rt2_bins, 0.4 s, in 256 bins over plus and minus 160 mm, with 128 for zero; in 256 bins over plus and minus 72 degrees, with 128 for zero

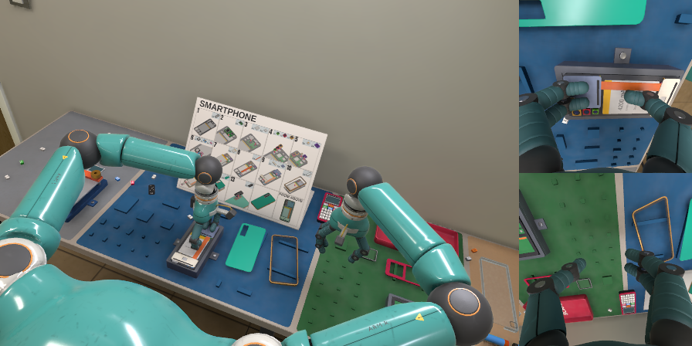R 496 -306 129, 1 2 -100, 11 99 2, 56, tips 0 -37 145, 12 36 147, -12 36 147. L 470 50 32, -8 0 -100, -100 0 8, 44, tips 0 33 130, 12 -28 128, -12 -28 128. Base. Camera -161 -262 881, 73 20 -65, 34 -94 9

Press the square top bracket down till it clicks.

0 128 128 128 128 128 128 142 128 128 128 128 128 128 128 128 128 128 129 148 128 128 128 144 128 128 128 128 126 129 128 125 129 128 128 128
